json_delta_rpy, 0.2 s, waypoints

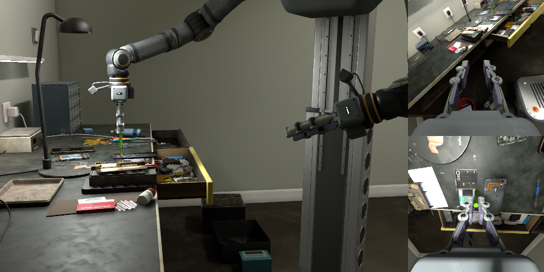R 354 -579 874, 0 -1 -100, -67 -74 1, 9. L 435 86 939, 16 -91 -37, -95 -4 -31, 32. Camera 1249 440 1081, -79 -59 -17, -60 80 0

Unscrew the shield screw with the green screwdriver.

{"right": {"position": {"x": -0.4, "y": -0.6, "z": -1.3}, "rotation": {"roll": 0.3, "pitch": -0.4, "yaw": 12.0}, "grip": 0.00}, "left": {"position": {"x": 0.4, "y": -0.6, "z": -0.1}}}
